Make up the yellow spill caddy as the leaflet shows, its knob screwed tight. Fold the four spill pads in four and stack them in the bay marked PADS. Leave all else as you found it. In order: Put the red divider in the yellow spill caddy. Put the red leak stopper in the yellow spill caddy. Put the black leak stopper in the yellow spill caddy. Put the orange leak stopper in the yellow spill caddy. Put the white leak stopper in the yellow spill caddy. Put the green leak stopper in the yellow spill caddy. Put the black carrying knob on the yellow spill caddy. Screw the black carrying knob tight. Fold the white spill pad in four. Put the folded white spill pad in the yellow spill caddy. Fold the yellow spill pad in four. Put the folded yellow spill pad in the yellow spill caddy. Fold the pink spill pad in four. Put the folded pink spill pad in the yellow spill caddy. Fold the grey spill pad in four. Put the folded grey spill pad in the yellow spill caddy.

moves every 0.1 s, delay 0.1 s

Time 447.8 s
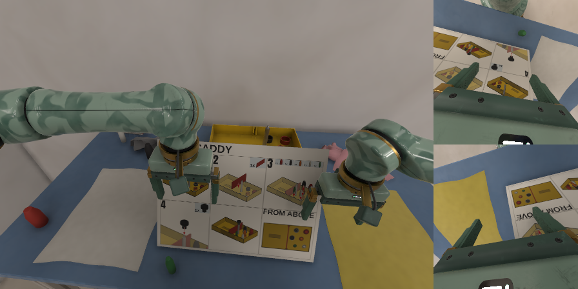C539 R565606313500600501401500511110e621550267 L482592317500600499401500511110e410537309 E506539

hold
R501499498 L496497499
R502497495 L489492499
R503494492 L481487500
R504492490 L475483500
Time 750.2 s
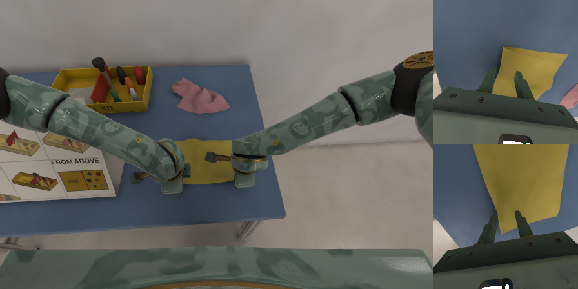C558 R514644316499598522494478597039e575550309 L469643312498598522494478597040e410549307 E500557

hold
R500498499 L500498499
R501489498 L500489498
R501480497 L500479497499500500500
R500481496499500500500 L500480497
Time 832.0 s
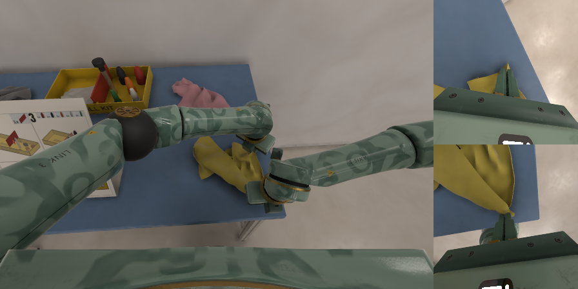C558 R527638294495599513600504506002e599562294 L532645340516597519579500438002e459569302 E500557

R500476500499496499500 L493474501496493501500
R500475500499496499500 L491473502496492501500
R500476500499495499500 L490474502496491501500
R500476501499494499500 L489474502496490500500
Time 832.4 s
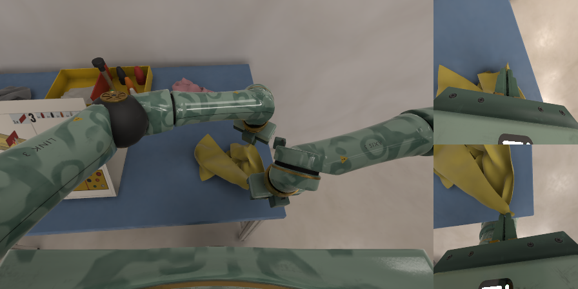C558 R528628294495599511599504511002e600556296 L529635341513598517584498445002e456563305 E500557

R500476501499493498500e499479506 L486474502497488499500
R501476501500491498500e498477506 L484473502497486499500
R501476502501490498500 L482473502496485498500
R502476503501489497500 L480474502496484497500e476483507
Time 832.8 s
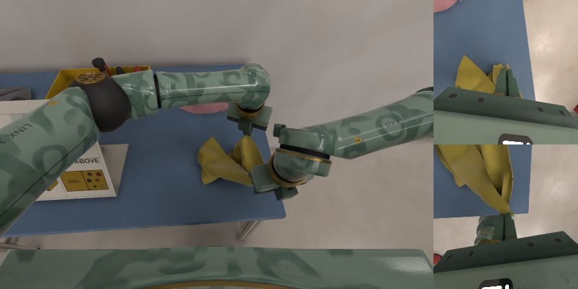C558 R528616295496599510597502522002e600547298 L523623342511598514593495462002e449557309 E500557

R502475505501488496500 L478474502496483497500e475480506
R501476505501487496500 L477474502496482496500
R501476506502486496500 L476474501497481495500
R501477508502486496500 L476474501497481495500
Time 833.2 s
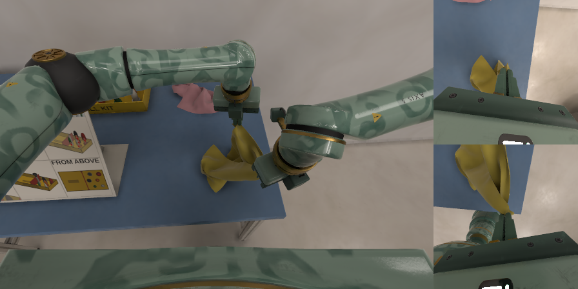C558 R529606297499599512592496539002e600537300 L513611343513599511599489487002e438549312 E500557

R501477509502486496500 L476474501497481495500
R501477511502487496500 L476474500498481495500
R501477512503487496500 L477475500498481495500
R500478514503487496500 L477476501499481495500
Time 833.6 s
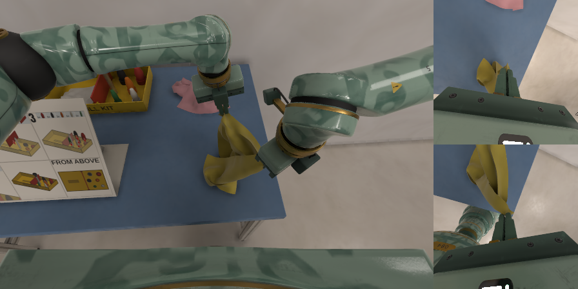C558 R529596301502599515581490558002e599527300 L503600343517598512597481516002e425543312 E500557

R499479516504487495500 L477476502499482494500
R498479518504487495500 L478476503500482493500
R497479520505488495500 L478476504501482494500
R497480521505488495500 L478477503501482494500
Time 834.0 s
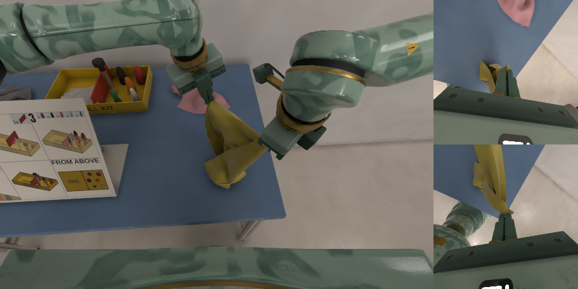C558 R529587307505598520569482570002e597518299 L494591344521596516588474539002e412536309 E500557

R497481522506487495500 L479478503501482494500
R497481523506488495500 L479479504502482494500
R497482524506488495500 L480480504503482494500
R496483524506488495500 L481480504504482494500
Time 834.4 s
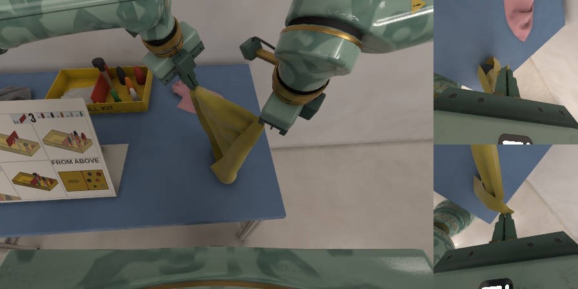C558 R528578318508595530551470581002e594511298 L483580346525594525569465563002e402531305 E500557

R495483524506488496500 L482481503504483495500
R495483525506488496500 L483482503504483496500
R496485525507489497500 L484483503504483496500
R495486525507489497500 L485483503504484496500e491486492
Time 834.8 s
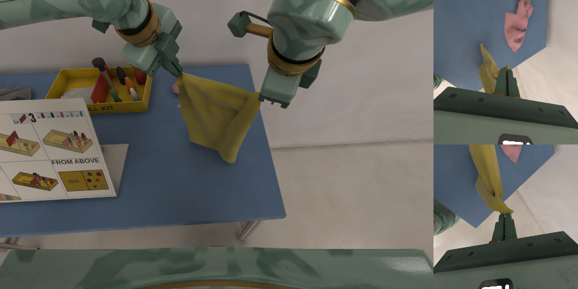C558 R526570328508592539533460586002e592505297 L476572348524590537547456576002e395527300 E500557

R495486525506489497500 L485484503504485497500
R495487525506490497500 L487485504504485497500
R495488525506490498500 L488486504504485498500
R494489525506490498500 L489487504505485499500
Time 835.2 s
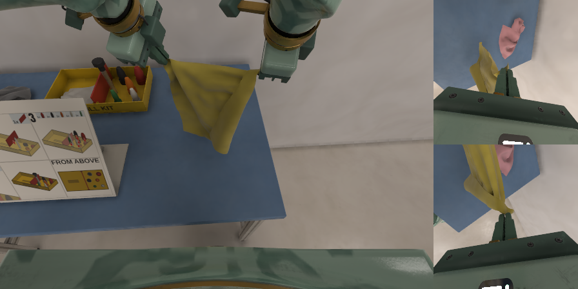C558 R524564340506587549517451586002e590503297 L469565349519586548526449582002e391522297 E500557

R494490524506491498500 L490488504505486499500
R494490523506492499500 L491489504504487499500
R494491522506492499500 L491490504504488499500
R495492520505492499500 L492491503504489499500
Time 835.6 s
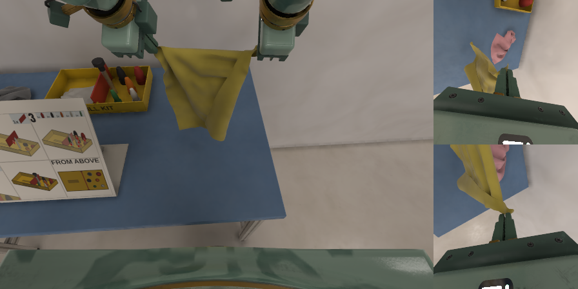C558 R521560351501583556504444583002e589503297 L465560351509582556507443582002e391517296 E500557

R495494518504493499500 L493492503504490500500
R497496511503496500500 L496495502
R500498503 L499497500501498500500
L500499499
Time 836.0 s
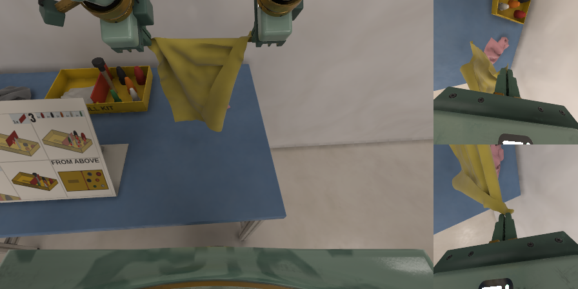C558 R519557358496579561495439579002e588504298 L462557353502579561496439579002e392515296 E500557

hold
hold
hold
hold
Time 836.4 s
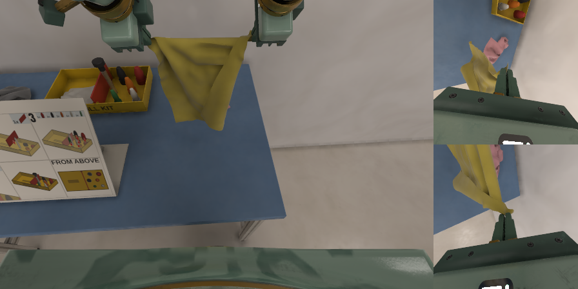C558 R519557358496579561495439579002e588504298 L462557353502579561496439579002e392515296 E500557

hold
hold
hold
hold
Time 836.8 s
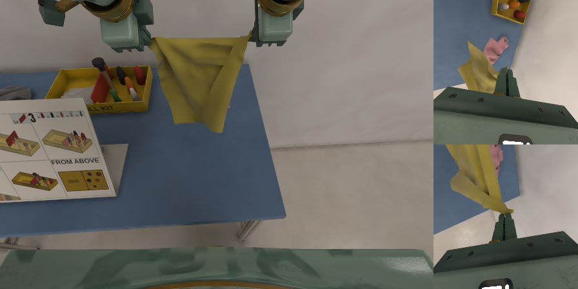C558 R519557358496579561495439579002e588504298 L462557353502579561496439579002e392515296 E500557

hold
hold
hold
hold
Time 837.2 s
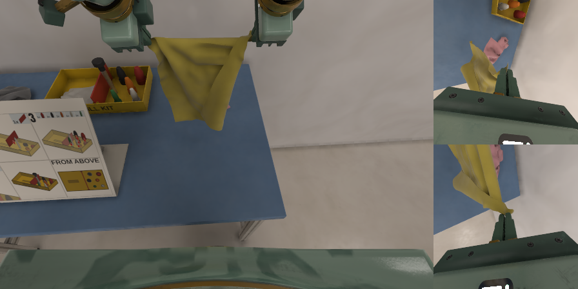C558 R519557358496579561495439579002e588504298 L462557353502579561496439579002e392515296 E500557

hold
hold
hold
hold
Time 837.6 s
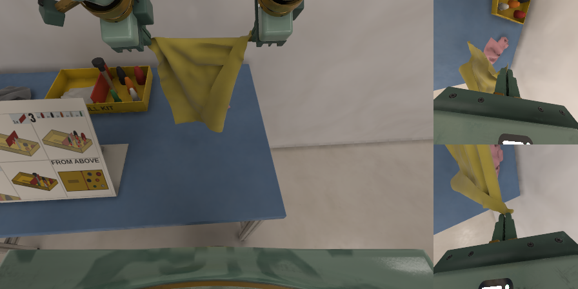C558 R519557358496579561495439579002e588504298 L462557353502579561496439579002e392515296 E500557

hold
hold
hold
hold
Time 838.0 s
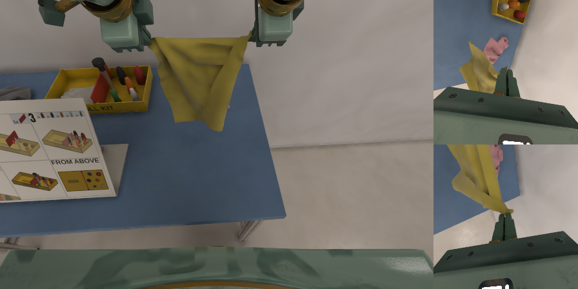C558 R519557358496579561495439579002e588504298 L462557353502579561496439579002e392515296 E500557

hold
R500500500500498498500 L499499500500500501500
R500500500500495497500
R500499500499492496500 L500500500500501501500
R501499499499492496500
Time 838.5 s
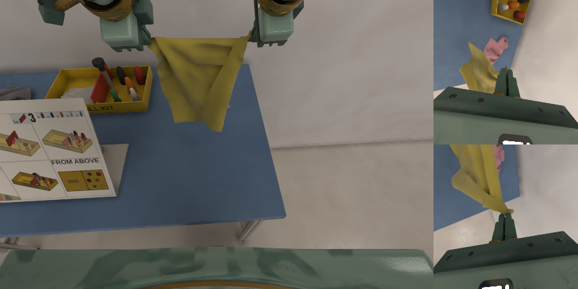C558 R519557358495579561490439579002e588504298 L462557353502579561497439579002e392515296 E500557

R501500499500492496500 L500500500500501502500
R500500500500491496500 L500499500500502502500
R500499500499490495500
R500499500499490495500 L499500500501501501500
